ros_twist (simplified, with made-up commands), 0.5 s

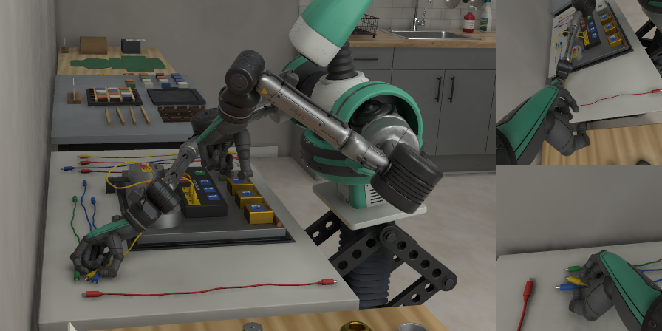R 648 172 -2, 26 47 -84, 88 -48 0, 11, tips 17 29 107, 17 66 108, 7 43 74, -10 40 66, -21 39 60. L 401 372 262, -14 17 -98, -32 93 20, 11, tips 17 -28 107, 17 -66 108, 6 -43 74, -10 -40 66, -21 -39 59. Base. Camera 705 1623 680, -24 -93 -29, -97 24 4

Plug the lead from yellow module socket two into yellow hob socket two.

right_twist: {linear: {x: 0.000, y: 0.000, z: 0.000}, angular: {x: 0.00, y: 0.00, z: 0.00}}
right_gripper: {position: 0.003}
right_thumb: {thumb_x: 0.000, thumb_y: 0.010, thumb_z: 0.000}
right_index: {index_x: 0.004, index_y: -0.017, index_z: 0.002}
right_middle: {middle_x: 0.000, middle_y: 0.000, middle_z: 0.000}
right_ring: {ring_x: 0.000, ring_y: 0.000, ring_z: 0.000}
right_little: {little_x: 0.000, little_y: 0.000, little_z: 0.000}
left_twist: {linear: {x: 0.000, y: 0.000, z: 0.000}, angular: {x: 0.00, y: 0.00, z: 0.00}}
left_gripper: {position: 0.011}
left_thumb: {thumb_x: 0.000, thumb_y: 0.000, thumb_z: 0.000}
left_index: {index_x: 0.000, index_y: 0.000, index_z: 0.000}
left_middle: {middle_x: 0.000, middle_y: 0.000, middle_z: 0.000}
left_ring: {ring_x: 0.000, ring_y: 0.000, ring_z: 0.000}
left_little: {little_x: 0.000, little_y: 0.000, little_z: 0.000}
cmd_vel: {linear: {x: 0.000, y: 0.000}, angular: {z: 0.000}}
